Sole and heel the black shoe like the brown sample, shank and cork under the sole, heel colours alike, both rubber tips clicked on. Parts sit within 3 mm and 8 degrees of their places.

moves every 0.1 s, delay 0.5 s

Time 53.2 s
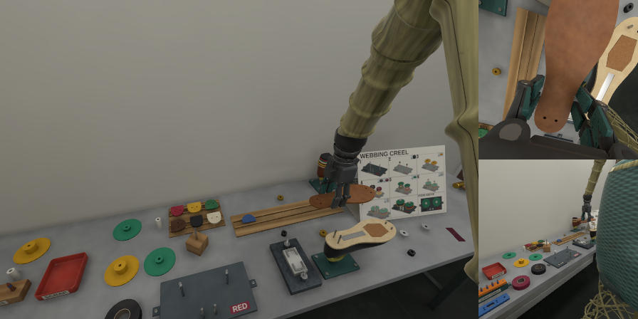C534 R581634391500600500526500404059e556486317

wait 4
R501499495
R503499489
R505500481
R507500473
R509501465
R510501461
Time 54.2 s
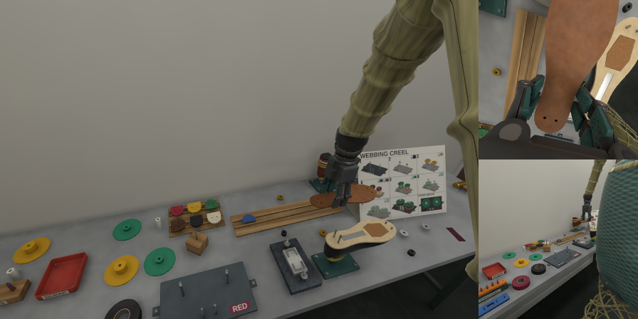C534 R581634390500600500526500403059e556485316

R510502463
R509504468
R506507476
R504508485
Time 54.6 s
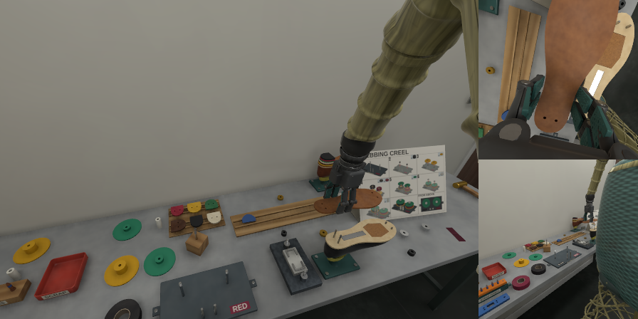C534 R584634381500600501526501403059e559481311

R501508493
R500508497
R499505499
R499502500
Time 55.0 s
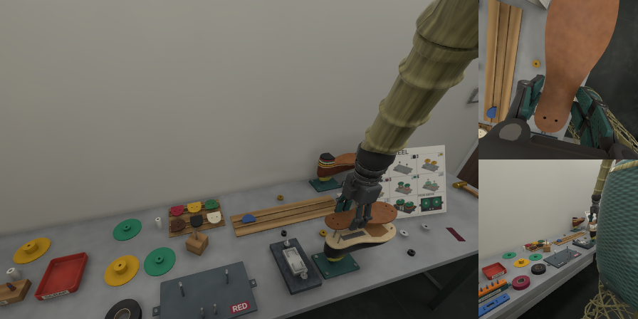C534 R588636366500600501526501403059e564478306

hold
R500500500
hold
hold
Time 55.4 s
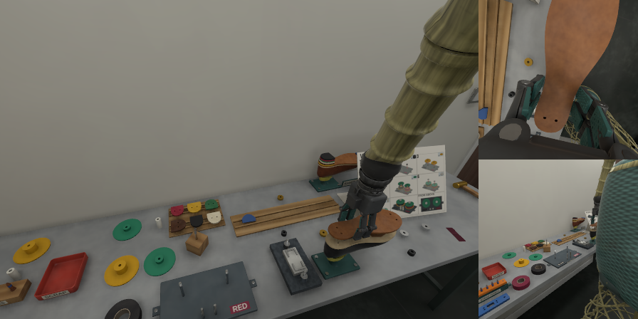C534 R588640363500600500526500403059e565479307

hold
R499501500
R499504500500499500500
R500508500
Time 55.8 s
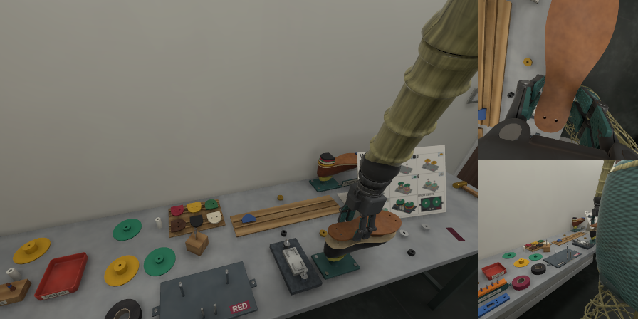C534 R589640363500600500526500403059e565479308

R500511500
R499512500
R499512499
R500510499
R500507499
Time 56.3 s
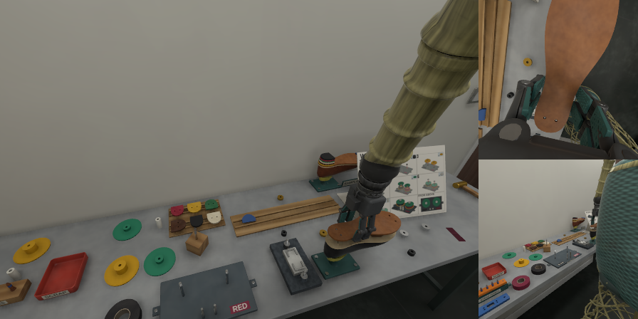C534 R588642363500600500527500404059e566480309

R499504500
R499502500
hold
R500500500
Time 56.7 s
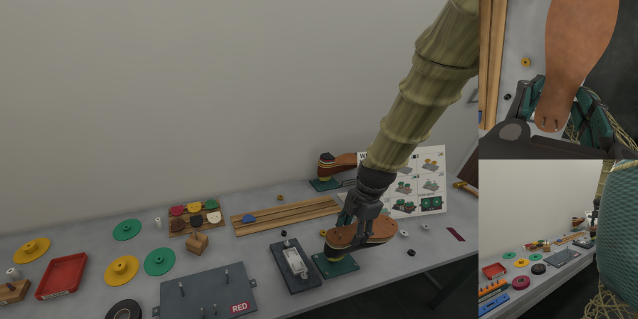C534 R588647363500600500526500404059e567483313

hold
hold
hold
R499500500500500500511
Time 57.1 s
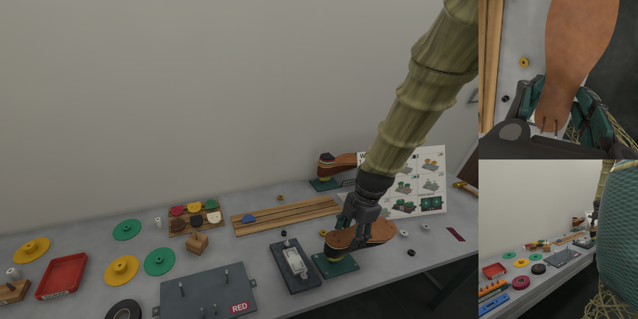C534 R588649363500600500526500404059e567484314

hold
hold
hold
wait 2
R500496500
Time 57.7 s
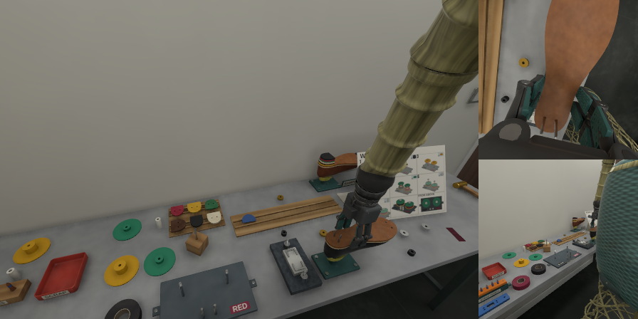C534 R588649363500600500526500404070e567485314

R500491500
R500484499
R499479499
R497476501500498500500
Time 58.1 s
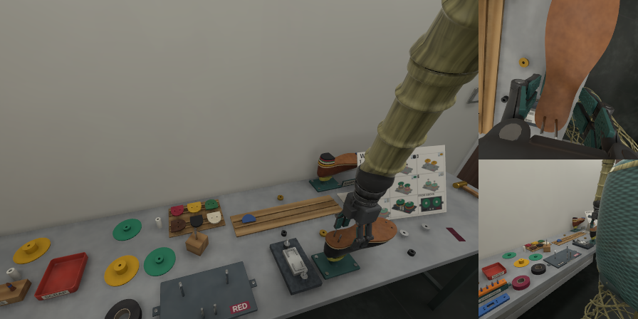C534 R588649363500600500526500404071e567485314

R494475503500496500500
R488480505500492500500
R482486507500489500500
R477493510500485500500
